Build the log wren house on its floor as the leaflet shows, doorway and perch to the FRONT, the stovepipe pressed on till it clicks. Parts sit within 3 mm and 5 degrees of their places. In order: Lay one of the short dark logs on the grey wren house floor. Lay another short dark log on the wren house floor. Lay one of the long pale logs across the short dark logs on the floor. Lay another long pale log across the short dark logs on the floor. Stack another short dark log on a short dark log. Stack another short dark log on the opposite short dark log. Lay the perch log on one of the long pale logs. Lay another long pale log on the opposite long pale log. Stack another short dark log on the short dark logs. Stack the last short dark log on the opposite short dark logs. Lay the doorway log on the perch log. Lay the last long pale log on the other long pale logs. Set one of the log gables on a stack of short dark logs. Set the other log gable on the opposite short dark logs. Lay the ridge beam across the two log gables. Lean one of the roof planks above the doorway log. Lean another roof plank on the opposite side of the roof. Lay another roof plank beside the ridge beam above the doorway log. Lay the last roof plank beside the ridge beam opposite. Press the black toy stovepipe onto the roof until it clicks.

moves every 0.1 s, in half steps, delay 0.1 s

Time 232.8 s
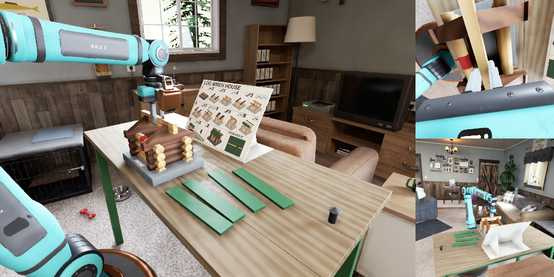C522 R453559442497600503577501563015

hold
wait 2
R498498499500500500515
hold
hold
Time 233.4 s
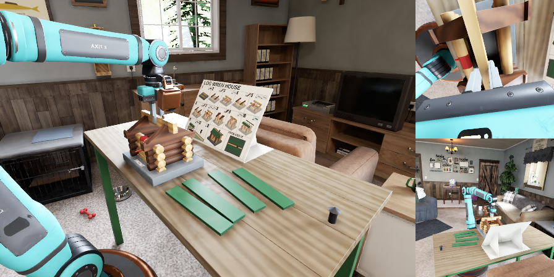C522 R453559442497600502577501563026

hold
hold
hold
R500482497500500500533
R506462492
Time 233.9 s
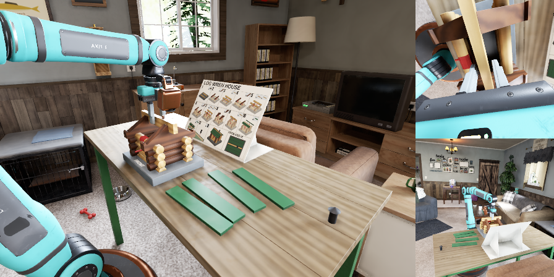C522 R453559442497600502577501563051

R525442479500502500500
R548434464498504499500
R573446446498506499500
R589464433498506499500
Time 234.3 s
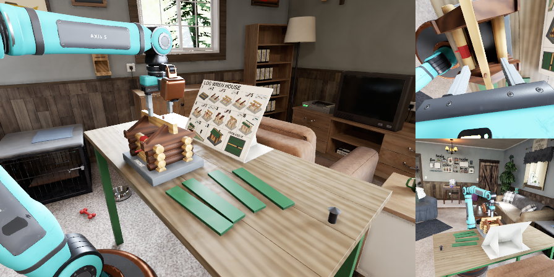C522 R460548437497600502579501562063

R599488425498506499500
R603506423500506497500
R602522422498506496500
R600532422498506496500
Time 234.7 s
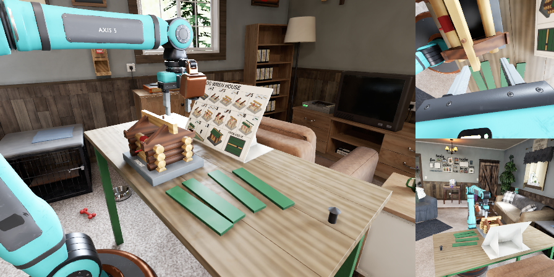C522 R479548423498600502581501559063

R599544426497506498500
R596552428497506498500
R591562432497506498500
R589568435498506496500
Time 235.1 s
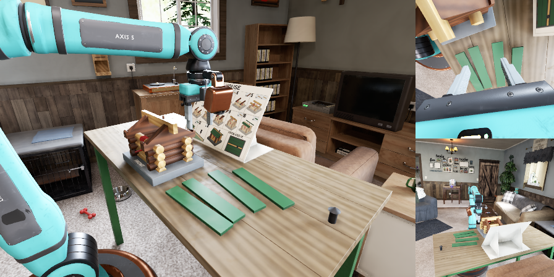C522 R496557411498600501583501556063

R583578438498506496500
R576588443
R566598450498504499500
R554606456498504499500
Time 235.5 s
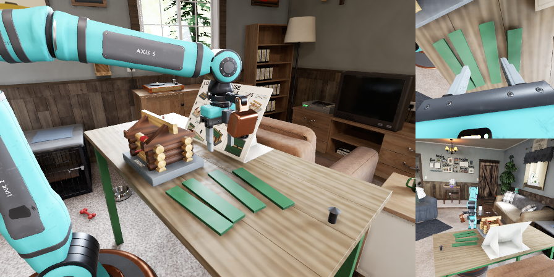C522 R511572400499600501585501553063

R540604466
R526596476
R515578488
R506558494
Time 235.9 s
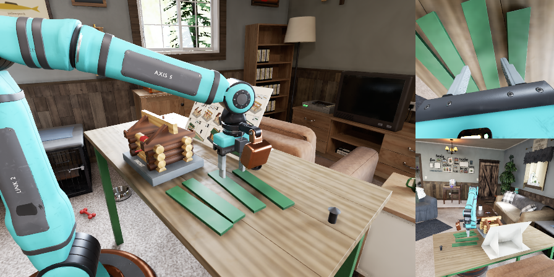C522 R517590396499600501585501552063

R499534497
R498516499
R497504501
hold
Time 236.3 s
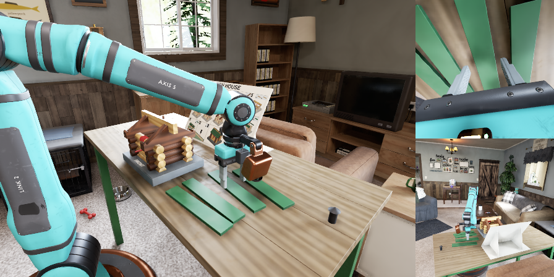C522 R517595395499600500585501552063

hold
hold
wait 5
R498508499
R498518499
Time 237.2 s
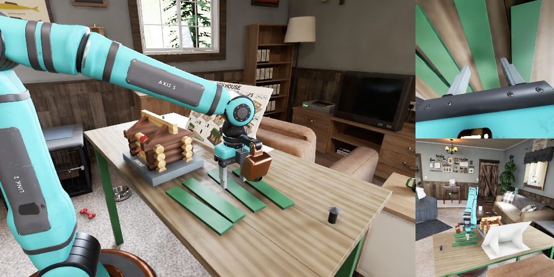C522 R517595396499600500585500552063

R498526499
R498524499
R500516500
hold
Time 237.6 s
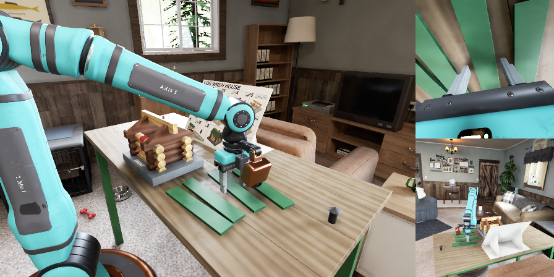C522 R517600395499600500585500552063

hold
hold
R497498501499500497477
hold
hold
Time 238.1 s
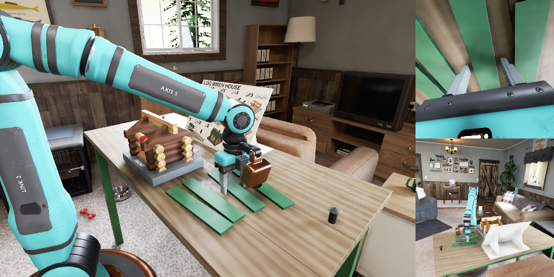C522 R517600396500600500585500552044

hold
R498498499
R498498499500500500495
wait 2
R498480499
R497460501
R494428501
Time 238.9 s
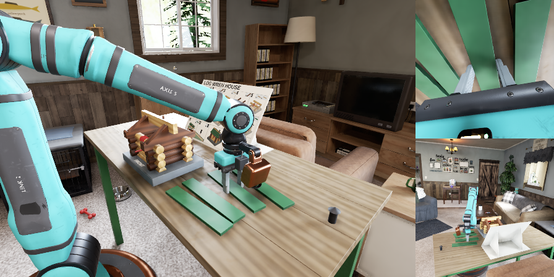C522 R517599396500600500585500552044

R492406502
R486388503501500498500
R480382509502500497500
R468380513503498495500
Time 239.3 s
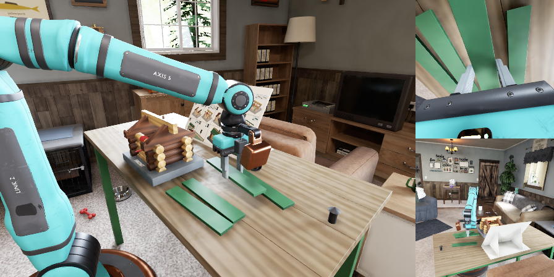C522 R516582396501600500585499552044

R459382517505498496500
R445388520507496493500
R436396526508496491500
R421408531507496488500
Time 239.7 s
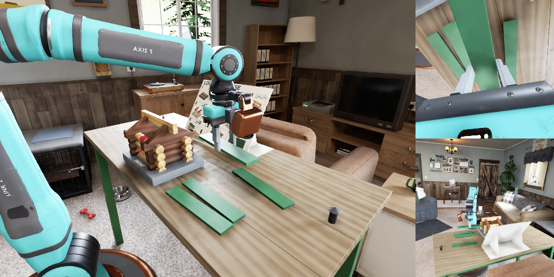C522 R508562399505600503584494553044

R411420538509496487500
R402438541510496485500
R395452543513496484500
R391466545513494484500
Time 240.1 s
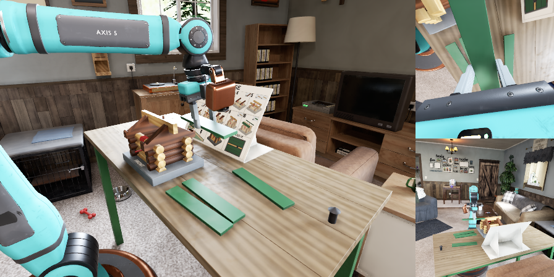C522 R492548406514599508582484555044

R388476545514494483500
R388490547514494483500
R389500547514494483500
R395512543513494485500
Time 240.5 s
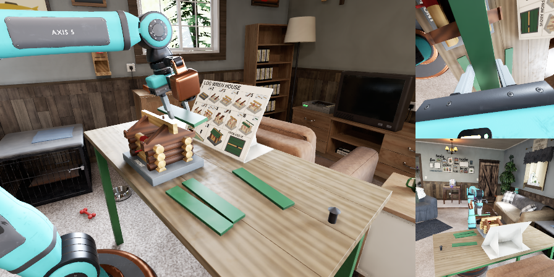C522 R472544415524596516578471556044

R402518540512494487500
R411522536511494488500
R419526534511494488500
R425530533510496490500
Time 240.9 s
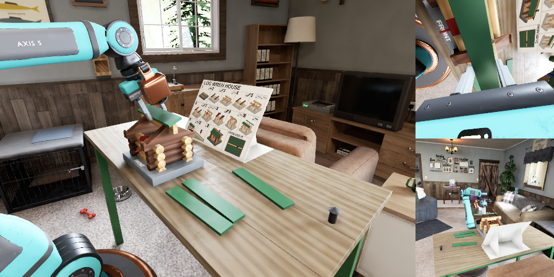C522 R455547422533592523573460556044

R429536533510496490500
R433544531509496492500
R443548527508496493500
R458546520505496497500
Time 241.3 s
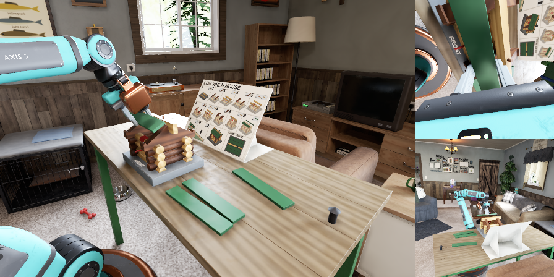C522 R442554427538588529569452555044

R476538514
R490528510
R498518506500500500500
hold
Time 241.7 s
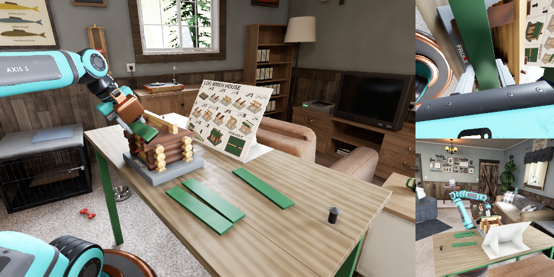C522 R438561429539587531567450555044

hold
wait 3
R502500501
hold
hold
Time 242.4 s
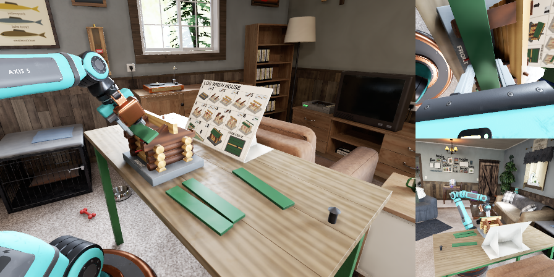C522 R438561430539587531567450555044

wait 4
R500500503
R500502503
R502506504
R505508504
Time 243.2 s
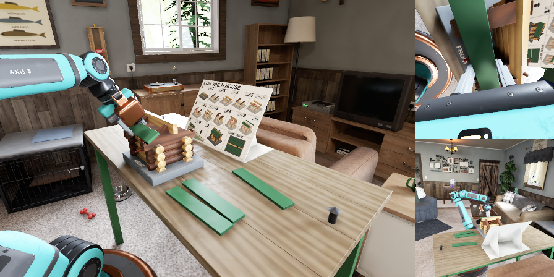C522 R439562430539587531567450555044

R505510504
R505510504
R505512504
R505512504
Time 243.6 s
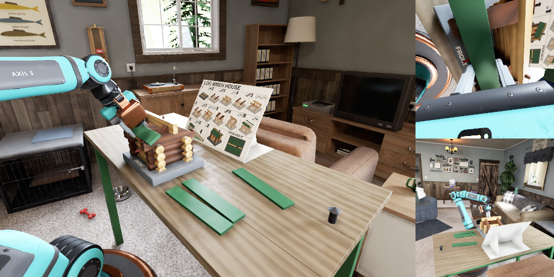C522 R440564431539587531567450555044

R503510505
hold
R499498502
hold
hold
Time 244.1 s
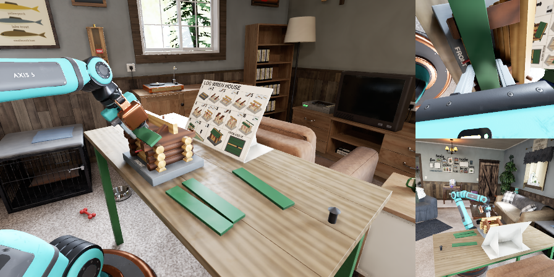C522 R440565431539587531567450555044

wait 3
R500500500500500500514
R500500500500500500509
hold
R499498502
